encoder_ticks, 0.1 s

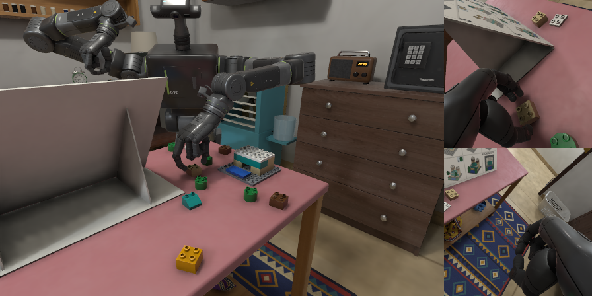R joints 151 60 -83 141 103 -113 107, 357 -240 233, 0 0 -100, 87 -50 0, 0, tips 17 40 104, 20 54 107, 6 45 64, -10 42 57, -21 41 52. L joints 113 41 -100 95 93 -46 2, 604 102 35, 0 0 -100, -62 79 0, 47, tips 15 -16 124, 24 -78 125, 6 -78 125, -10 -40 66, -22 -39 59. Torso joints 101. Base. Camera 1223 198 317, -93 -3 -36, -3 100 0
3764,2729,1101,3655,3219,763,3260,0,17,40,104,20,54,107,6,45,64,-10,42,57,-21,41,52,3339,2516,909,3131,3101,1522,2072,47,15,-16,124,24,-78,125,6,-78,125,-10,-40,66,-22,-39,59,101,0,0,2048

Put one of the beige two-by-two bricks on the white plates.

3764,2729,1101,3655,3220,763,3261,0,20,57,94,23,38,96,6,44,66,-10,43,57,-21,40,54,3321,2514,906,3129,3091,1534,2064,47,15,-15,124,24,-77,125,6,-77,125,-10,-41,66,-22,-40,59,101,0,0,2048
